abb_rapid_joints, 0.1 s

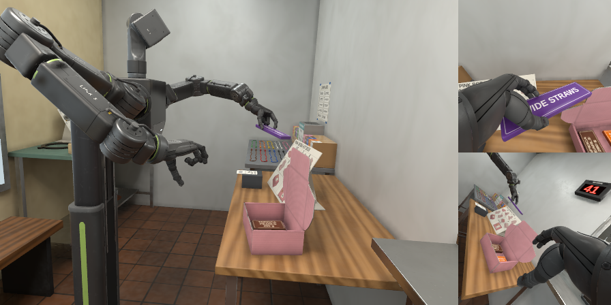R joints 45 130 -85 125 19 49 52, 286 -383 317, 41 41 -82, 58 58 57, 67, tips 13 -1 105, 20 79 105, 5 79 106, -9 34 55, -18 33 50. L joints 122 65 -120 116 70 -44 92, 551 206 370, 17 -53 -83, -95 -30 0, 43, tips 13 -10 105, 20 -64 105, 5 -67 106, -9 -36 47, -19 -35 43. Torso joints 785. Base. Camera 360 -1119 503, 2 98 -19, 100 -1 4
T_ROB_R: MoveAbsJ [45.5,130.4,-84.8,125.2,18.6,49.4,52.1], vmax, fine, tool0;
T_ROB_R: g_MoveTo 66.8;
T_ROB_R: Set_thumb [12.6,-0.6,104.6];
T_ROB_R: Set_index [19.5,78.5,105.1];
T_ROB_R: Set_middle [5.0,79.0,105.7];
T_ROB_R: Set_ring [-8.5,33.6,55.4];
T_ROB_R: Set_little [-18.2,32.7,49.8];
T_ROB_L: MoveAbsJ [122.0,64.7,-119.7,116.4,70.5,-43.8,91.8], vmax, fine, tool0;
T_ROB_L: g_MoveTo 43.0;
T_ROB_L: Set_thumb [12.5,-9.9,104.6];
T_ROB_L: Set_index [19.8,-64.2,105.3];
T_ROB_L: Set_middle [4.9,-66.8,105.8];
T_ROB_L: Set_ring [-8.9,-35.9,46.8];
T_ROB_L: Set_little [-18.5,-35.3,42.6];
Set_torso [785.3];
Set_base [0.0,0.0,0.0];

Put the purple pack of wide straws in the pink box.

T_ROB_R: MoveAbsJ [45.4,130.4,-84.7,125.2,18.6,49.3,52.2], vmax, fine, tool0;
T_ROB_R: Set_thumb [12.4,-0.6,104.6];
T_ROB_R: Set_middle [5.0,78.3,105.8];
T_ROB_R: Set_ring [-8.6,34.1,55.2];
T_ROB_R: Set_little [-18.0,32.7,49.9];
T_ROB_L: MoveAbsJ [121.9,64.7,-119.7,116.3,70.5,-43.7,91.7], vmax, fine, tool0;
T_ROB_L: g_MoveTo 28.2;
T_ROB_L: Set_thumb [12.2,-22.4,103.5];
T_ROB_L: Set_index [19.3,-62.0,105.0];
T_ROB_L: Set_middle [5.2,-56.6,103.7];
T_ROB_L: Set_ring [-9.0,-36.1,46.5];
T_ROB_L: Set_little [-18.2,-35.3,42.6];
Set_base [-4.9,-28.8,1.5];
